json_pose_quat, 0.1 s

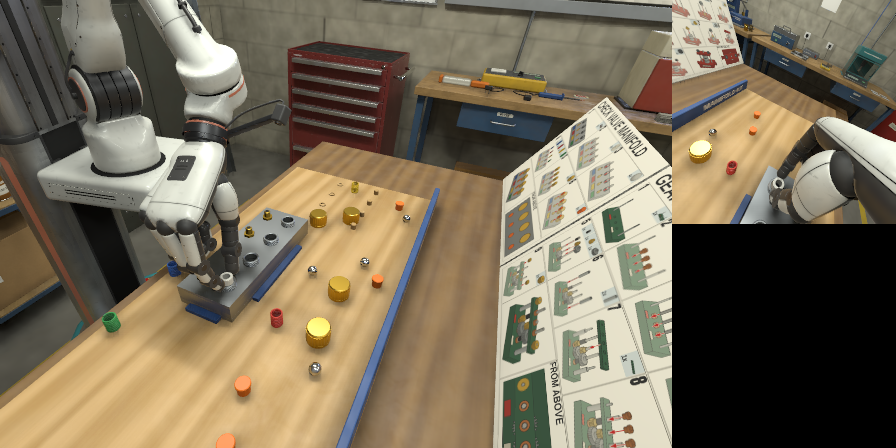R 481 -363 79, 21 -5 -98, -21 -98 0, 6, tips 20 48 177, 23 87 178, 9 63 94, -14 59 84, -31 58 76. Base. Camera 694 -722 454, -10 81 -58, 99 16 6
{"arm": {"position": [0.481, -0.363, 0.079], "rotation": [0.013, 0.988, -0.103, 0.110], "gripper": 0.006, "thumb": [0.020, 0.048, 0.177], "index": [0.023, 0.087, 0.178], "middle": [0.009, 0.063, 0.094], "ring": [-0.014, 0.059, 0.084], "little": [-0.031, 0.058, 0.076]}, "base": [0.000, 0.000, 0.000]}

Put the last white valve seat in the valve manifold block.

{"arm": {"position": [0.481, -0.362, 0.079], "rotation": [0.014, 0.988, -0.103, 0.110], "gripper": 0.008, "thumb": [0.020, 0.046, 0.177], "index": [0.022, 0.089, 0.178], "middle": [0.009, 0.063, 0.093], "ring": [-0.014, 0.059, 0.083], "little": [-0.030, 0.058, 0.075]}}
